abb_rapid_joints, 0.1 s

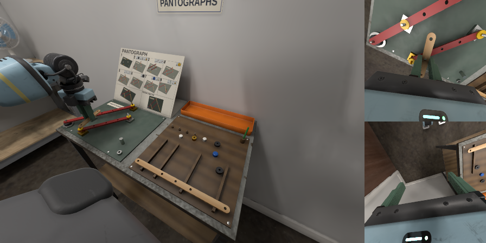R joints 154 48 -88 120 -59 101 -104, 384 -198 228, 0 0 -100, 0 100 0, 110. L joints 118 98 -78 94 -88 98 21, 361 633 73, -1 -1 -100, 41 -91 1, 17. Torso joints 329. Base. Head 34 39. Camera 210 49 414, 64 44 -63, 56 -83 0
T_ROB_R: MoveAbsJ [153.7,48.3,-87.7,120.4,-58.6,100.8,-104.4], vmax, fine, tool0;
T_ROB_R: g_MoveTo 110.0;
T_ROB_L: MoveAbsJ [117.9,97.9,-78.5,94.1,-88.2,97.6,20.8], vmax, fine, tool0;
T_ROB_L: g_MoveTo 17.3;
Set_torso [328.7];
Set_base [0.0,0.0,0.0];
Set_head [34.4,39.0];

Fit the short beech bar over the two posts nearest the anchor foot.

T_ROB_L: MoveAbsJ [116.8,97.8,-77.5,88.0,-89.3,97.4,26.9], vmax, fine, tool0;
T_ROB_L: g_MoveTo 0.3;
Set_base [0.1,-0.2,0.0];
